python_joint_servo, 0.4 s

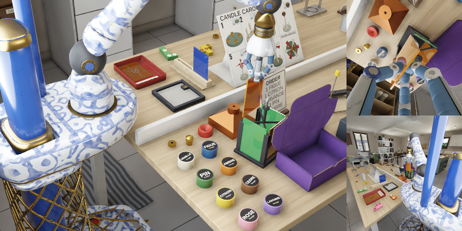R joints 23 33 -19 78 10 70 38, 484 -307 280, -1 -1 -100, 17 -99 1, 0, tips 0 -9 145, 4 5 145, -5 5 145. Torso joints 584. Base. Camera -476 -1129 1043, 49 64 -60, 80 -60 2
arm.servo_j([0.406, 0.578, -0.330, 1.367, 0.176, 1.230, 0.658])
arm.gripper.move(0.000)
arm.move_thumb(0.000, -0.009, 0.145)
arm.move_index(0.004, 0.005, 0.145)
arm.move_middle(-0.005, 0.005, 0.145)
torso.move(0.584)
base.move(0.000, 0.000, 0.000)

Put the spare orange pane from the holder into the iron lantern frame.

arm.servo_j([0.384, 0.631, -0.335, 1.313, 0.146, 1.265, 0.680])
arm.gripper.move(0.037)
arm.move_thumb(0.000, 0.019, 0.125)
arm.move_index(-0.027, -0.016, 0.112)
arm.move_middle(0.026, -0.015, 0.113)
